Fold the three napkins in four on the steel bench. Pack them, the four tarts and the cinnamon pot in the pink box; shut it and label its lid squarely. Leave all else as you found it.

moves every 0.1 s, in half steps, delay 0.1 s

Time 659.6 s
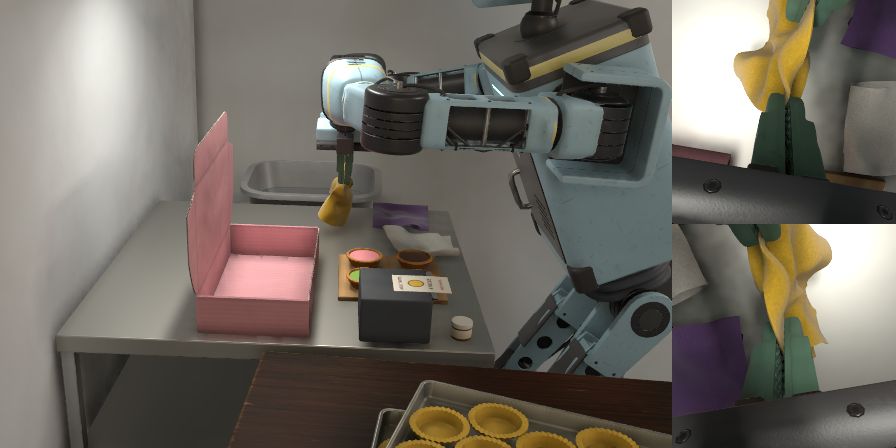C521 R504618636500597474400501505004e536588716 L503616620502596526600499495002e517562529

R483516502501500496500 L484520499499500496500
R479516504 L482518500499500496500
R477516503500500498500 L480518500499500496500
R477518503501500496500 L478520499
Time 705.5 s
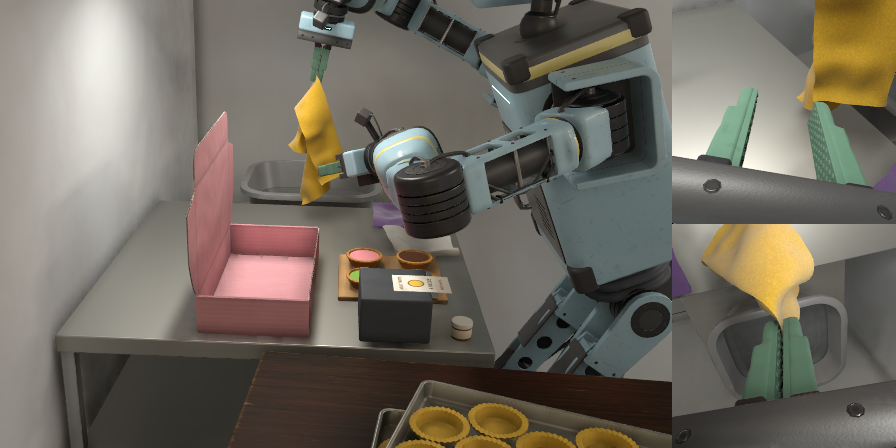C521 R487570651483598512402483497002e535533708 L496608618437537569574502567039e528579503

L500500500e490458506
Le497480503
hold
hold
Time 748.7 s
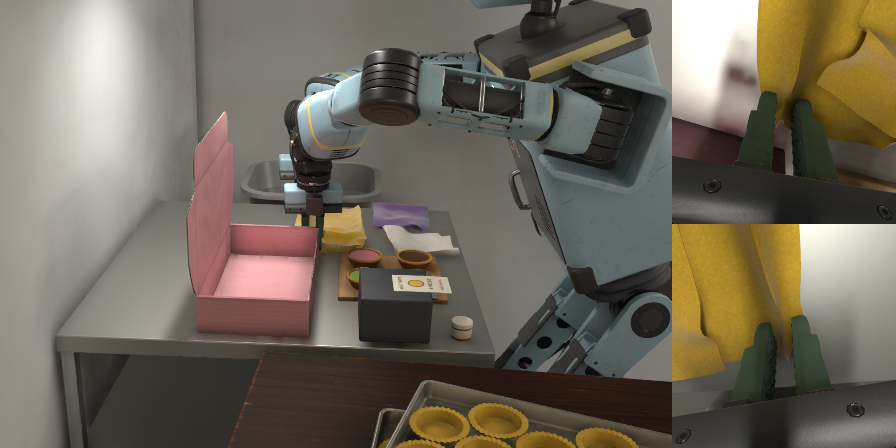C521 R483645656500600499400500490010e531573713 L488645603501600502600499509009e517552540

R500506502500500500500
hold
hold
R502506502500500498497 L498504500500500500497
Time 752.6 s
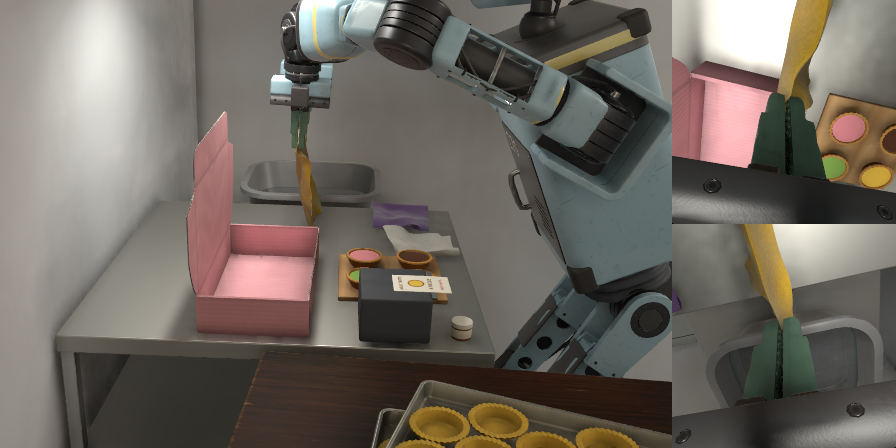C521 R481594661495600499400495503002e535548717 L479593607495600502600505497002e524530541

R489472502501504504500 L485474501
R492478500 L489480502500502502500
R494486499 L492486500
L494494499
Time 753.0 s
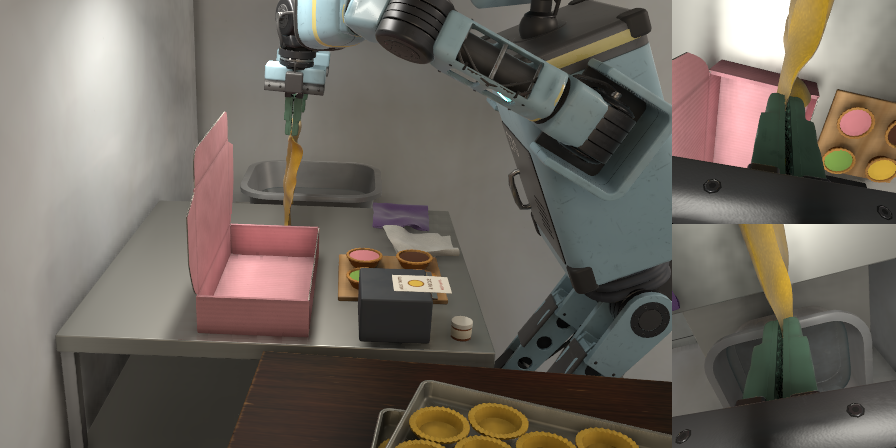C521 R478588661493600499400493505002e535546716 L476588608494600502600506496002e524528543

R500498502 L498498500
hold
hold
hold
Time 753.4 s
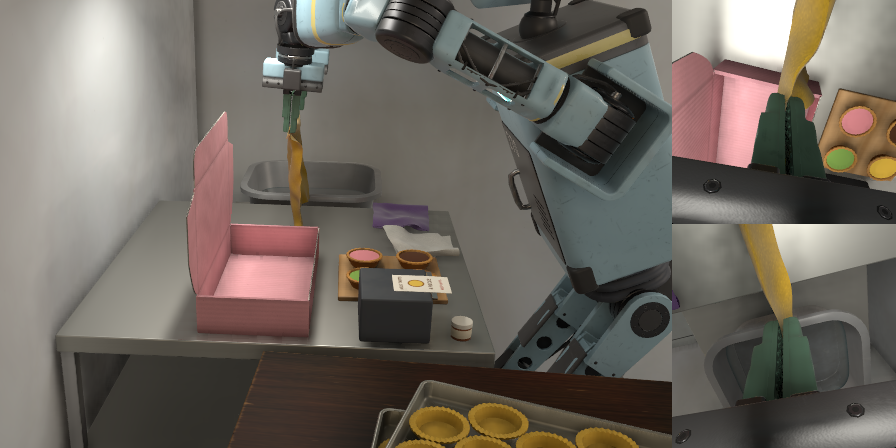C521 R478587661493600499400493505002e535545715 L475587608493600502600507496002e524528543

hold
hold
hold
hold
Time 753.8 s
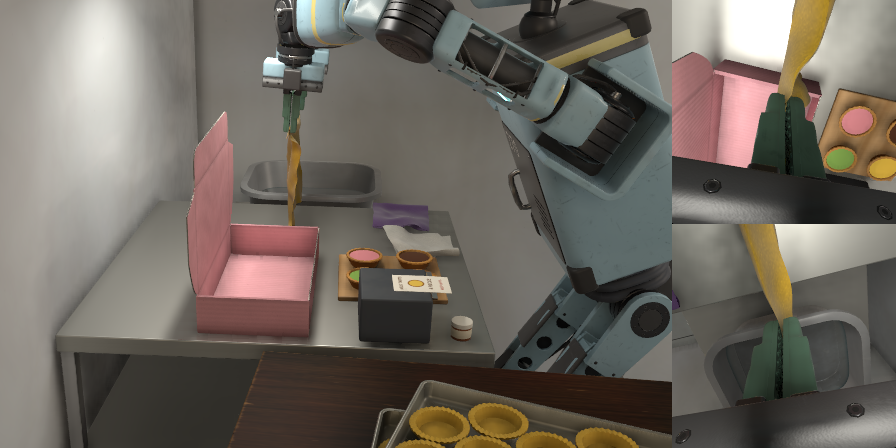C521 R478587661493600499400493505002e535545716 L475587608493600502600507496002e524528544

hold
hold
hold
hold
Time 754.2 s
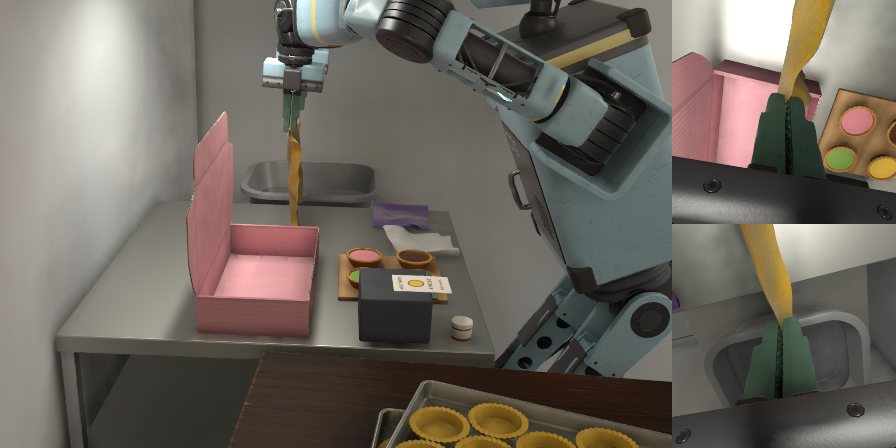C521 R478587661493600499400493505002e535545716 L475587608493600502600507496002e524528544

hold
hold
hold
hold
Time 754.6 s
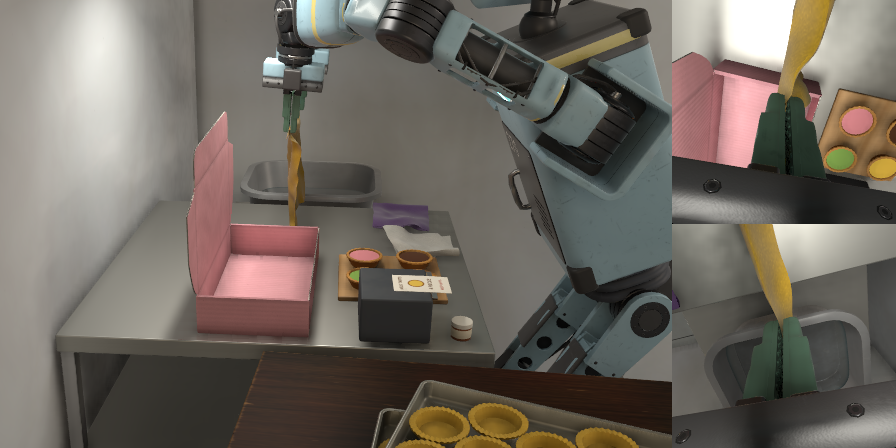C521 R478587661493600499400493505002e535545716 L475587608493600502600507496002e524528544

hold
hold
hold
hold
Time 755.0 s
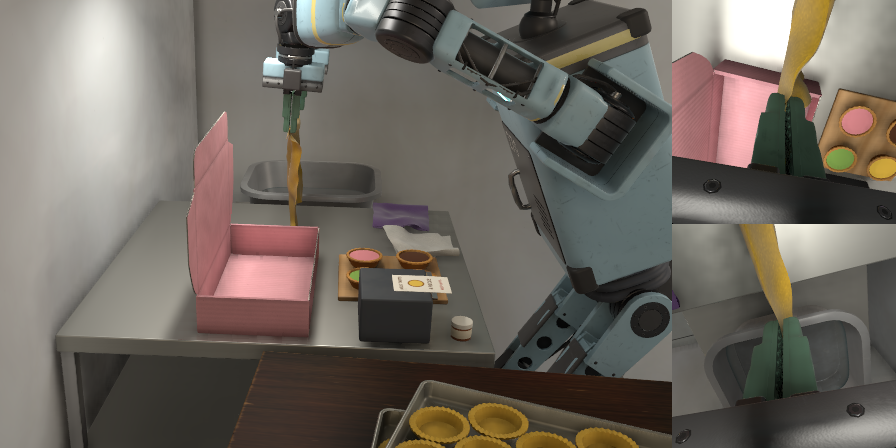C521 R478587661493600499400493505002e535545716 L475587608493600502600507496002e524528544

hold
hold
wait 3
R498504500500500502500 L500504500500502502500
R498508500499500504500 L498508500501502504500
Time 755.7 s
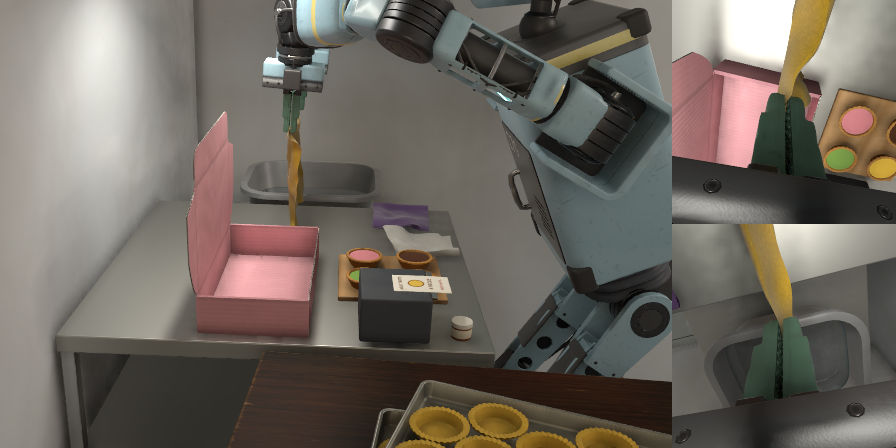C521 R478587661493600499400493505002e535545716 L475587608493600502600507496002e524528544

R498512500499500506500 L498512500501500506500
R498514500501500506500 L498514500501500506500
R500514500501500506500 L498514500500500508500
R500514500500500508500 L500516500500500508500
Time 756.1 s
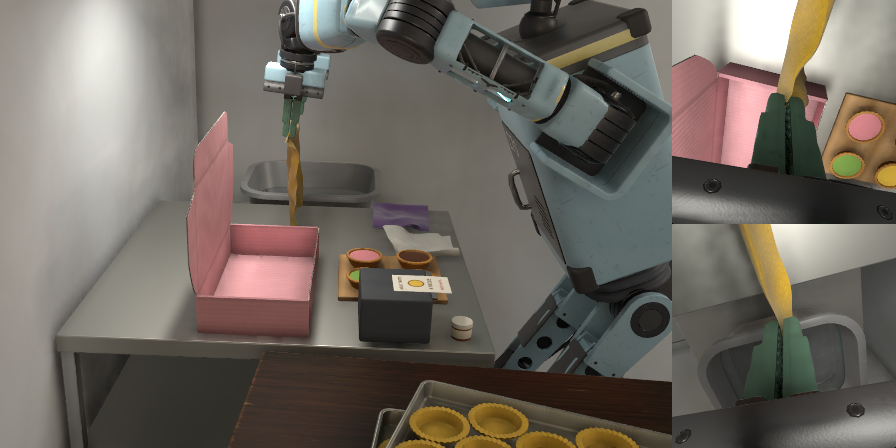C521 R478590661489599499401489505002e535547717 L475589608489599503599511495002e524528542

R502516500500500508500 L504516501501500506500
R506516499500500508500e508502512 L508516500501500506500
R515516499500500508500e511498515 L514516501500500508500
R518516500501500506500 L519516498500500508500
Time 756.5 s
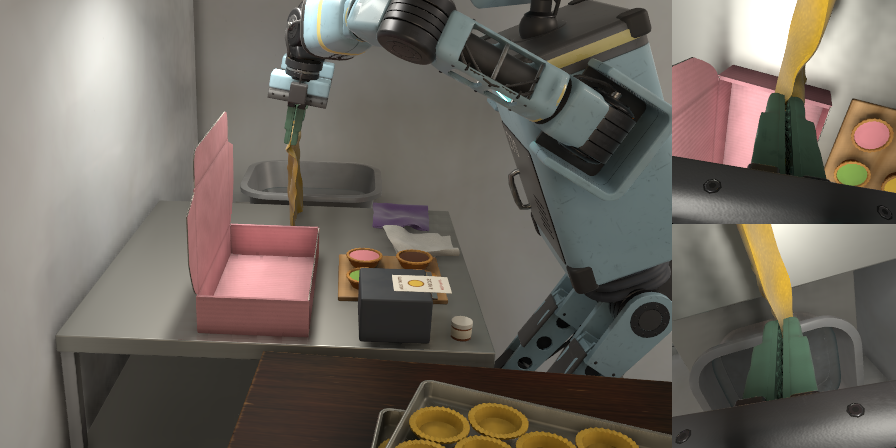C521 R479593661483598500402483505002e537548719 L476593608483599503598517495002e525528540

R522518501499500504500 L523518499499500506500
R525520499499500504500 L523520499499500504500e508490493
R525520499 L525518499
R525520499 L525520499
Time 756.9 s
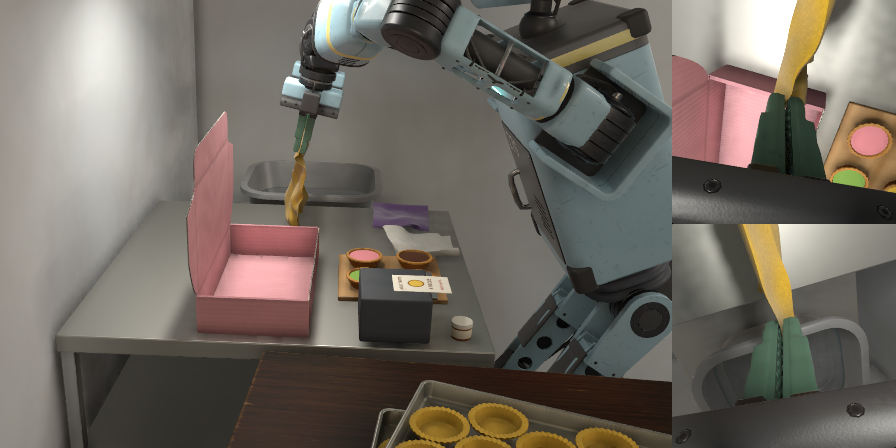C521 R484597660479598499402479505002e539549723 L481597607479598503598521495002e526526538

R525520499 L525520499
R525524499 L525522497
R527524500 L527522498
R527522498 L527522500
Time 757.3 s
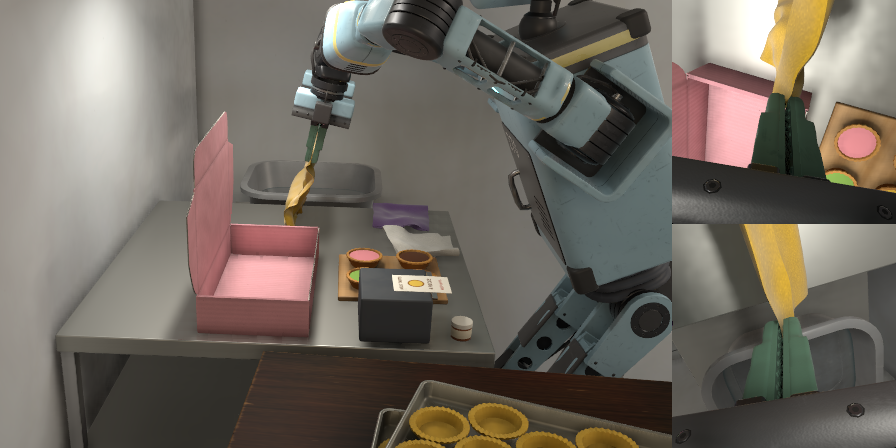C521 R489602660479598499402479505002e541551726 L487602607479598503598521495002e526525537

R527522498e508504510 L529524500
R527524500e508504510 L527524500
R527526500e506506510 L527524500e502496500
R527526500500500498500 L527526498500500498500e500500500
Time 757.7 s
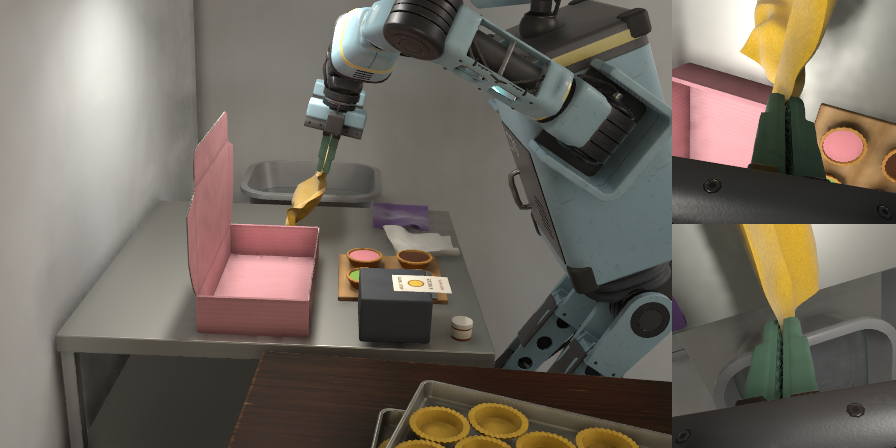C521 R496608660479598499402479505002e543553728 L493608607480598503598521495002e526525536

R527524500501500496500 L529524500501500496500e497504503
R529526498499500494500 L529528498500500492500e496508501
R527526498500500492500 L527526498500500492500
R527526500500500490500 L527524500500500492500
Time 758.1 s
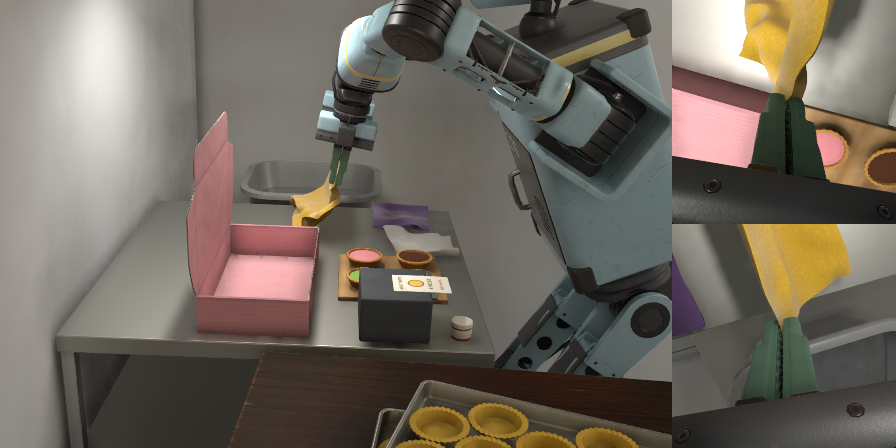C521 R501613660483598499402483505002e544555729 L499612606483599503598517495002e526526536

R525526499500500490500 L525524499500500492500
R523524499500500492500 L523526499498500489500
R521524498498500489500 L521526498498500489500
R520526500499500487500 L520524500501500488500
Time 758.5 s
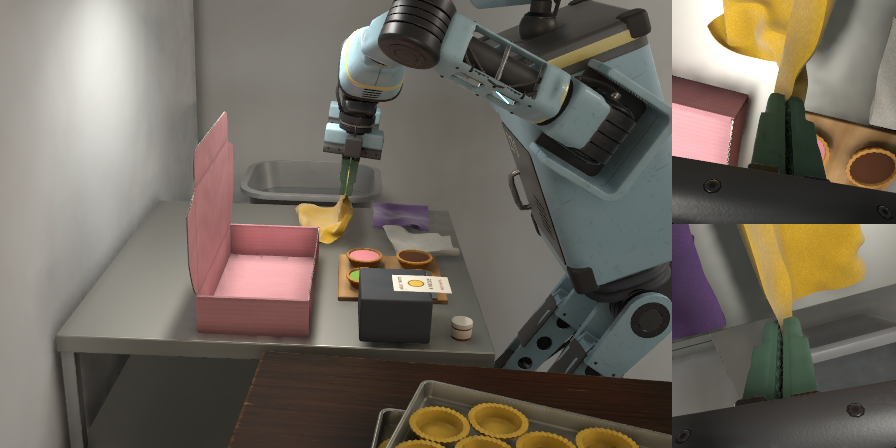C521 R507618659489599499401489504002e544557730 L504618606490599502599510495002e525529536

R518526500499500487500 L520526500501500488500
R518526500499500485500 L517526498499500485500
R516524500499500485500 L517524498499500485500
R515522499501500488500 L514520501501500488500
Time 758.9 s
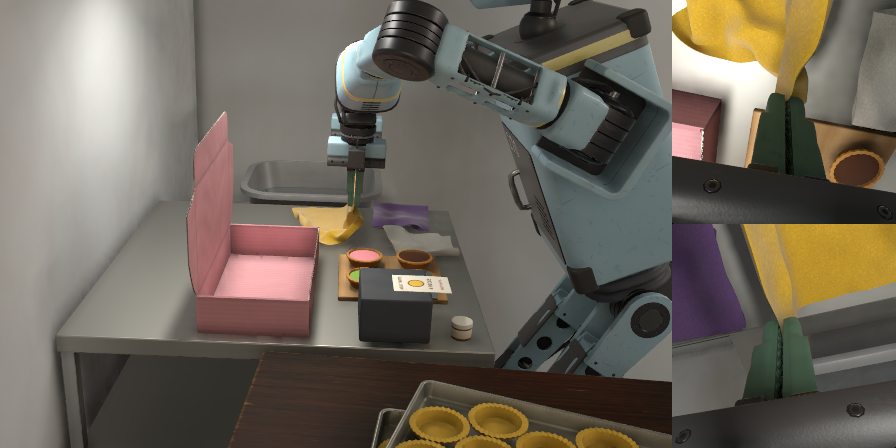C521 R511624659500600498400500505002e543560730 L508623606500600502600500495002e522534536

R513516499500500490500 L512516501500500490500
R508512500500500492500 L508512500500500492500
Le500500502
hold
